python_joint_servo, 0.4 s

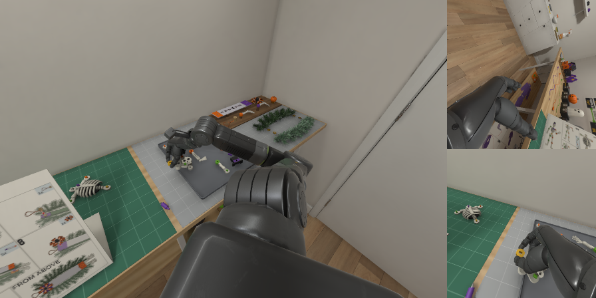R joints -26 53 36 127 55 -68 53, 366 -420 91, 24 38 -89, 85 -53 0, 6, tips 15 34 124, 15 65 125, 6 44 65, -9 41 58, -21 40 53. L joints -19 33 38 111 21 -44 137, 404 608 102, 100 0 -6, 3 -82 57, 96, tips 15 12 123, 21 -106 124, 4 -106 125, -13 -107 122, -28 -104 102. Torso joints 317. Base. Head -69 41. Camera 30 -79 554, 25 -70 -66, -93 -36 2
right.servo_j([-0.459, 0.917, 0.632, 2.215, 0.954, -1.179, 0.921])
right.gripper.move(0.006)
right.move_thumb(0.015, 0.034, 0.124)
right.move_index(0.015, 0.065, 0.125)
right.move_middle(0.006, 0.044, 0.065)
right.move_ring(-0.009, 0.041, 0.058)
right.move_little(-0.021, 0.040, 0.053)
left.servo_j([-0.323, 0.577, 0.662, 1.930, 0.359, -0.767, 2.396])
left.gripper.move(0.096)
left.move_thumb(0.015, 0.012, 0.123)
left.move_index(0.021, -0.106, 0.124)
left.move_middle(0.004, -0.106, 0.125)
left.move_ring(-0.013, -0.107, 0.122)
left.move_little(-0.028, -0.104, 0.102)
torso.move(0.317)
base.move(0.000, 0.000, 0.000)
head.move(-1.208, 0.718)

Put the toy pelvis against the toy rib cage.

right.servo_j([0.105, 1.025, -0.011, 2.117, 0.649, -1.294, 1.370])
right.gripper.move(0.000)
right.move_thumb(0.017, 0.049, 0.120)
right.move_index(0.018, 0.050, 0.121)
right.move_middle(0.006, 0.045, 0.063)
right.move_ring(-0.010, 0.042, 0.057)
right.move_little(-0.021, 0.041, 0.052)
left.servo_j([-0.327, 0.576, 0.664, 1.931, 0.362, -0.764, 2.395])
